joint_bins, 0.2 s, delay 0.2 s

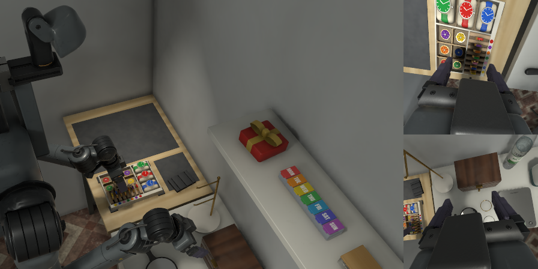R joints -7 -5 6 138 2 -95 -10, 441 -269 283, 59 0 -81, 0 -100 0, 94. L joints -9 19 -37 121 42 -93 -2, 349 156 97, 21 -1 -98, -1 -100 0, 82. Torso joints 538. Base. Camera 86 -762 1382, 38 57 -73, 88 -46 10

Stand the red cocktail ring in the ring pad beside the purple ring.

128 128 128 128 128 128 128 255 128 128 128 129 128 128 128 255 128 128 128 128
